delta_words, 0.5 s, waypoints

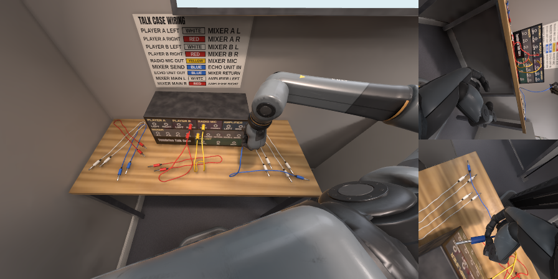R 143 421 346, -27 72 64, 31 70 -65, 0, tips 16 36 108, 24 51 109, 6 44 69, -13 41 61. L -150 704 -83, 86 -19 47, 33 -49 -81, 12, tips 17 -26 108, 26 -66 109, 6 -44 75, -13 -40 66. Base. Head -16 52. Camera 1440, 0 79 61, 100 0 0

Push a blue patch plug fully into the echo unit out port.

R left 16 down 98 near 16 tipaway 2 ccw 27 tipleft 2t502505498i500495498m500500500r500501501 L right 0 open 1t500500500i500500500m500500500r500500500 B500500500
